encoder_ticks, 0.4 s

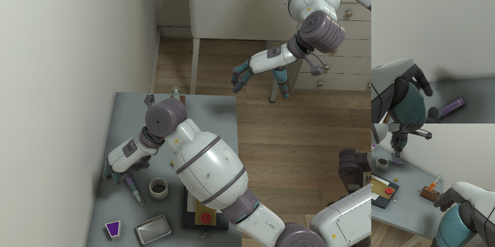R joints 144 27 -85 125 74 -97 97, 598 65 177, 0 0 -100, 100 0 0, 119, tips 21 -14 152, 30 130 154, 6 130 155. L joints 105 40 -49 84 33 -100 64, 924 359 70, 1 0 -100, -75 -66 0, 14, tips 24 -34 134, 26 -83 136, 8 -54 92. Torso joints 282. Base. Camera 661 850 1054, 12 -57 -81, -98 -20 0
3683,2355,1082,3473,2887,947,3146,119,21,-14,152,30,130,154,6,130,155,3242,2505,1491,3008,2427,906,2776,14,24,-34,134,26,-83,136,8,-54,92,282,0,0,2048

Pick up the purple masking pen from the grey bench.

3683,2355,1082,3473,2887,947,3146,119,21,-14,152,30,130,154,6,130,155,3237,2506,1491,3009,2425,910,2778,14,24,-33,133,26,-83,136,8,-54,92,282,0,0,2048
